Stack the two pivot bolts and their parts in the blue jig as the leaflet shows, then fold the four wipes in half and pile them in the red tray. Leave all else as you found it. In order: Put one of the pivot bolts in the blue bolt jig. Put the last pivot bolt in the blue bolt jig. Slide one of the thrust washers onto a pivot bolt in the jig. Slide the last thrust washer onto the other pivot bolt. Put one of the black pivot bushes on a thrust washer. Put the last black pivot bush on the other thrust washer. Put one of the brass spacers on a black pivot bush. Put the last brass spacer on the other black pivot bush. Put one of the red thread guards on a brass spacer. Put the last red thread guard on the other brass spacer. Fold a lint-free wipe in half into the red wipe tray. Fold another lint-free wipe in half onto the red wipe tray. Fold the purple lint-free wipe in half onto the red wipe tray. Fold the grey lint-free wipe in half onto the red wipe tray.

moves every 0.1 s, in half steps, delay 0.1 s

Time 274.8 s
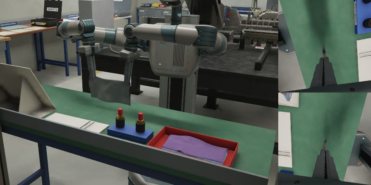C520 R440621643510599493547502588003e390569719 L485621619489599504454498411002e572554583

L504498501
hold
hold
R500498503 L501498501
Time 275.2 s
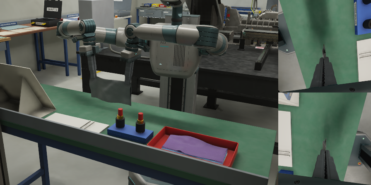C520 R441620642510599493546502589003e390569718 L486621619489599504454498411002e572554583

hold
hold
hold
hold
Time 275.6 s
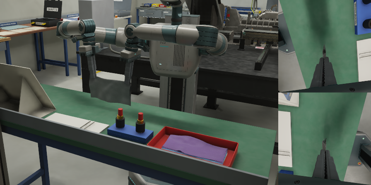C520 R441620643510599493546502589003e390569718 L486620619489599504454498411002e572554583

hold
hold
hold
hold
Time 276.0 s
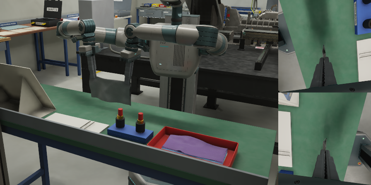C520 R441620643510599493546502589003e390569718 L486621619489599504454498411002e572554583

hold
hold
hold
hold
hold
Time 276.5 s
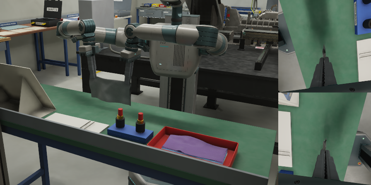C520 R441620643510599493546502589003e390569718 L486621619489599504454498411002e572554583

hold
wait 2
R506498500 L506498500
R507498499 L507498499
R510498496 L511498497
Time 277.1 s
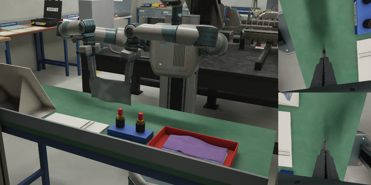C520 R441620643510599493546502589003e390569718 L486621619489599504454498411002e572554583

R514498494 L514498494
R518496490 L518498490
R523496489 L523496489
R528496483 L528496483
